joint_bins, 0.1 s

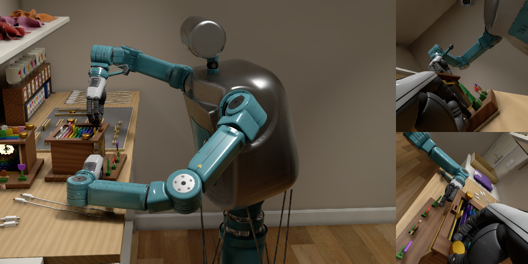R joints 121 52 -87 116 102 -64 8, 485 -126 153, -1 -1 -100, 52 86 -1, 19, tips 15 30 125, 24 63 125, 7 64 126. L joints 66 30 -51 69 141 -82 -87, 512 66 28, -24 -73 -64, 20 60 -77, 0, tips 21 -44 81, 17 -51 125, 6 -44 75. Torso joints 177. Base. Camera 705 1598 638, -30 -91 -30, -95 31 1

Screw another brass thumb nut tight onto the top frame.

135 123 123 138 105 115 185 9 128 128 128 128 128 128 128 128 128 128 128 128 128 128 128 128 0 128 128 128 128 128 128 128 128 128 128 128 128 128
